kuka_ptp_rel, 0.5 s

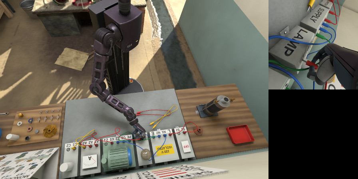R joints 15 38 -35 76 -49 -28 23, 572 -344 84, 60 -72 -35, 77 64 2, 2, tips 14 27 90, 16 45 92, 5 38 52, -9 36 47, -18 35 43. Torso joints 787. Base. Camera 598 -461 1026, -31 33 -89, 68 73 3

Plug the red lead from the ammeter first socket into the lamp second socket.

PTP_REL {A1 -0.74, A2 -1.43, A3 0.99, A4 -2.65, A5 -2.89, A6 1.93, A7 2.61}
GRIP(0.0)
SET_index({index_x 0.1, index_y -0.4, index_z -1.5})
